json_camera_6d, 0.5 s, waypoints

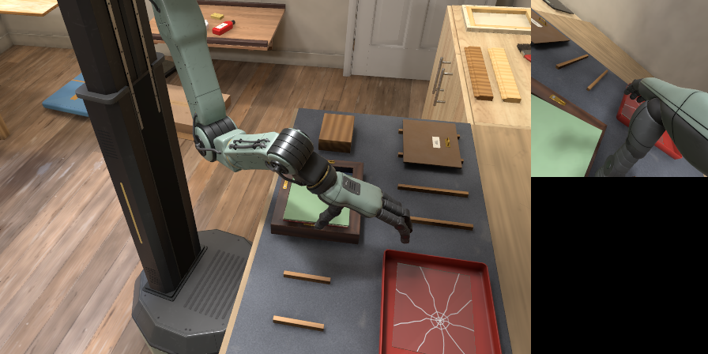R 207 111 990, 17 75 64, 97 0 -26, 115, tips 20 -33 136, 28 145 136, 5 145 137, -16 146 132. Base. Camera 831, -4 -74 -67
{"arm": {"position": [0.207, 0.111, 0.990], "rotation": [0.194, -0.666, 0.721, 0.967, 0.004, -0.256], "gripper": 0.115, "thumb": [0.020, -0.033, 0.136], "index": [0.028, 0.145, 0.136], "middle": [0.005, 0.145, 0.137], "ring": [-0.016, 0.146, 0.132]}, "base": [0.000, 0.000, 0.000]}

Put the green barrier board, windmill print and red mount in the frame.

{"arm": {"position": [0.213, 0.118, 1.010], "rotation": [0.196, -0.660, 0.725, 0.966, 0.001, -0.260], "gripper": 0.115, "thumb": [0.020, -0.033, 0.136], "index": [0.028, 0.145, 0.136], "middle": [0.005, 0.145, 0.137], "ring": [-0.016, 0.146, 0.132]}, "base": [0.000, 0.000, 0.000]}
